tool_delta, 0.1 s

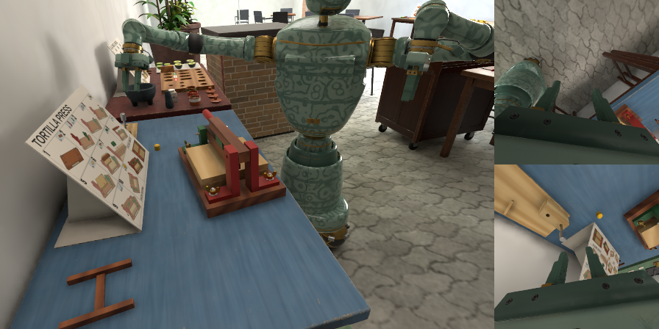R -431 277 1032, -8 87 -49, 98 -3 -20, 35. L 472 270 831, -12 98 -16, -60 -20 -77, 60. Base. Camera 483, -2 51 86, 100 3 0

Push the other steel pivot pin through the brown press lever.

R512469524510490511500 L500500500 B500500500
